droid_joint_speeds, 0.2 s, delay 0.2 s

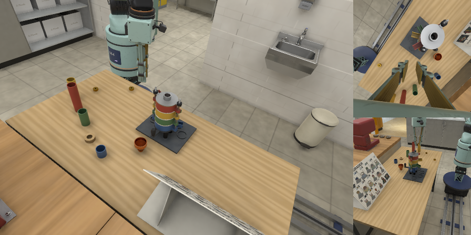R joints -50 34 89 0 57 -69, 554 635 291, 0 1 -100, 87 49 0, 30. Torso joints 83. Base. Camera 1126 1113 774, -64 -32 -70, -54 83 11

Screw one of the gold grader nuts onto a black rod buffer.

[0.20, -0.12, 0.54, -0.01, -0.39, -0.81, 0.83, 0.000, 0.000, 0.000, 0.00]
